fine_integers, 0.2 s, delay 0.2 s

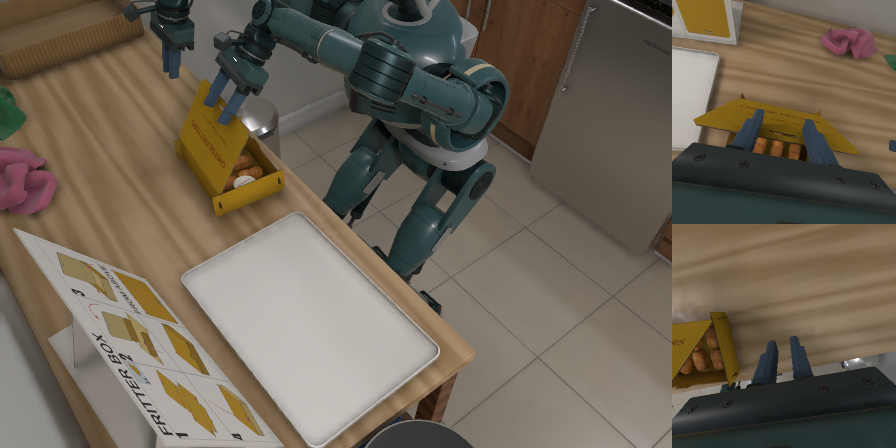R 426 -319 980, 22 -3 -98, 0 -100 3, 18. L 436 -83 1023, 64 -6 -77, -9 -100 0, 55. Base. Camera 841 818 1777, -41 -52 -75, -80 60 1
42593,-31860,97971,30926,103,3405,1831,43626,-8290,102267,29209,-1250,10584,5466,0,0,0

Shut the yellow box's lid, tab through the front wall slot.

42683,-31887,97924,30929,100,3385,1831,39615,-7928,96747,30118,-1302,8043,5468,-2,-19,-1
